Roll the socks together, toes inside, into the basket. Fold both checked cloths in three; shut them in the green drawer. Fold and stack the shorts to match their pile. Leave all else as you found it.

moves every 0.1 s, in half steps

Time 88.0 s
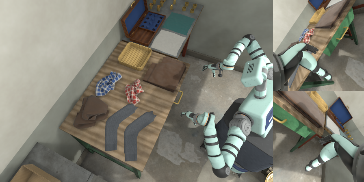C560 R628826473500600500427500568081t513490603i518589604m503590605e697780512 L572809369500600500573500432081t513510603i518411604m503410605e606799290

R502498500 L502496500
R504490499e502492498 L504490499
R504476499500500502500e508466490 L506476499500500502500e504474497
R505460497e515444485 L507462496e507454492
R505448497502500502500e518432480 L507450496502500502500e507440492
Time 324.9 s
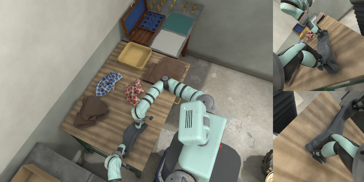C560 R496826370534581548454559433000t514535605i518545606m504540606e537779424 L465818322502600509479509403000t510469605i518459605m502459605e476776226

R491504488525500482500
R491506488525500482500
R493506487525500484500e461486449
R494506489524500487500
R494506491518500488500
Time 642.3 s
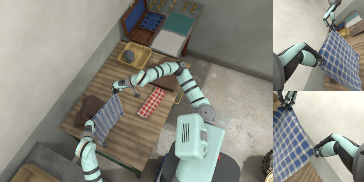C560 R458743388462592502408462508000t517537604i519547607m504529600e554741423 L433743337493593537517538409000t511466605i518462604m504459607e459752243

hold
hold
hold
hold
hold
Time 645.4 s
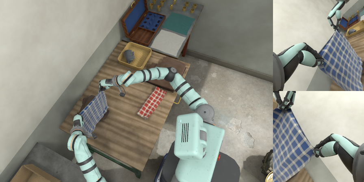C560 R438752397455589506412454510000t517537604i519546607m504529599e542749419 L413752349486589544526546415000t511466605i518462604m504460606e458757256

R537554482501500496500 L539552480498504498500
R544554478499498494500 L544552476496506499500
R548548476498496492500 L548546474491506498500
R552542475500494490500 L553540472489506496500
R556536474499494488500 L557536472489506496500
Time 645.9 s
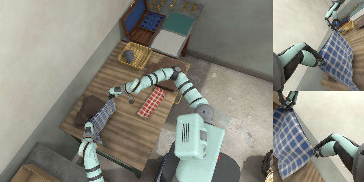C560 R450765390460592504409460508000t517537604i519546607m504529599e550754424 L426765343490592538522540411000t511466605i518462604m504460606e458765244

R557534472499494488500 L559532471489506498500
R557536470499492486500 L557532472489506496500
R555536470499492486500 L555536472487506497500
R553536472499492484500t501530482 L555536472487508497500
R553538472499490484500 L555536472485508495500
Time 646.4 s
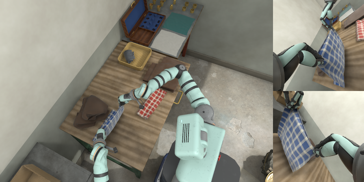C560 R466775383471596502404471501000t517538604i519546607m504529599e557754428 L442775335494596529518530406000t511466605i518462604m504459606e460767234

R553538472501488484500 L554536474483506495500
R553538472501488484500 L554538474483506497500
R551538473499490484500 L554538474485508497500
R551538473500490482500 L554538474485508497500
R552538475500488482500 L554540474483506497500t506466481
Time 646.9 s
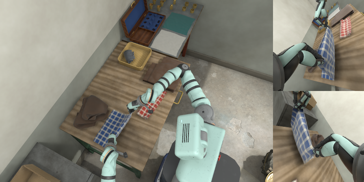C560 R480786375485599500401485491000t516538604i519546607m504530600e562755429 L456786328497599515512515402000t511466605i518462604m504459606e462767229

R550540475501488484500 L554542474483506497500
R548542476501490485500 L552542475485506497500
R548542474503490485500 L550542475485504497500
R548542474503490485500 L548542478485504499500
R548544476503490485500 L548544478484504499500
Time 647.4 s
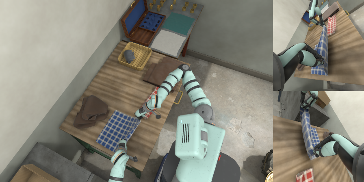C560 R494799369499600501402499481000t516538604i519546607m504530600e564757430 L470799322499600501508501400000t511466605i518462604m504459606e463767226

R546544476503490485500 L550546475483504497500
R546544476503490485500 L548544478485504497500
R542542477501490485500 L544542478487504499500
R539540480501492487500 L541540481487504499500
R531532483502494489500 L532532485490502500500
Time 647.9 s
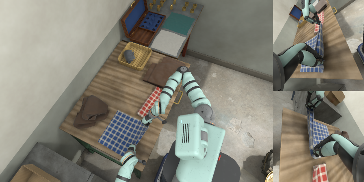C560 R505812363511599504404512473000t516539604i519546607m504530600e563762430 L482811316500599489504489401000t511466605i518462604m504459607e463770227

R522522489502494491500 L522522489492502500500
R513510493 L513510493
hold
hold
hold
R496502503498504502500 L495502503502498500500
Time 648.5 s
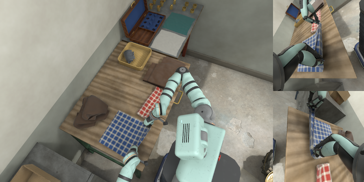C560 R507814362514599505405514471000t516539604i519546607m504530600e563764430 L484814315500599486503486401000t511466605i518462604m504459607e462772228

R489506508499508504500 L485506507504498501500
R482512512499512506500 L477512509506496501500
R478516513498516511500 L472514512508496500500
R475518516499518515500 L468516515511496502500
R473520518499520515500 L466518515513494503500
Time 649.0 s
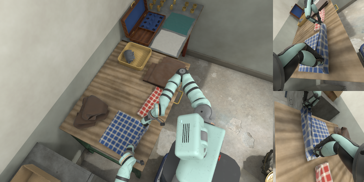C560 R501818365506600502402506483000t516539604i519546607m504530600e564769430 L477818318501600493506493400000t511466605i518462604m504459607e464776226

R473520518499522516500 L466520515515492503500
R473520518500522518500 L468520515515492503500
R473520516500522518500e501530496 L468520513515494503500
R475518516500522518500 L468520513517494503500
R475518516502522520500 L468518513517492503500
